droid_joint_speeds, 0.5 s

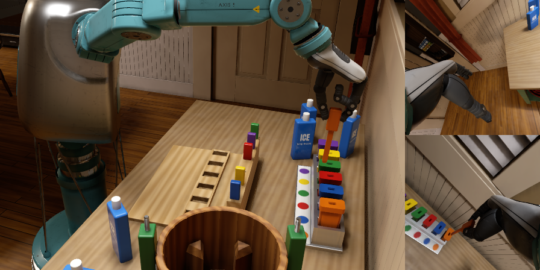R joints -4 116 5 56 117 -56 3, 503 -699 303, 0 1 -100, 86 -51 -1, 8, tips 15 29 124, 16 61 125, 7 45 63. L joints 107 45 -53 141 84 -115 87, 398 173 304, 0 0 -100, -100 0 0, 96, tips 15 12 123, 21 -106 124, 4 -106 125. Torso joints 193. Base. Camera 67 -1277 628, 26 84 -48, 96 -29 0

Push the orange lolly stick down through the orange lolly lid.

[-0.44, -0.02, 0.23, -0.28, 0.18, 0.09, -0.20, 1.00, 0.000, 0.000, 0.000, 0.000, 0.000, 0.000, 0.000, 0.000, 0.000, 0.00, 0.00, 0.00, 0.00, 0.00, 0.00, 0.00, 0.00, 0.000, 0.000, 0.000, 0.000, 0.000, 0.000, 0.000, 0.000, 0.000, 0.000, 0.000, 0.000, 0.000]
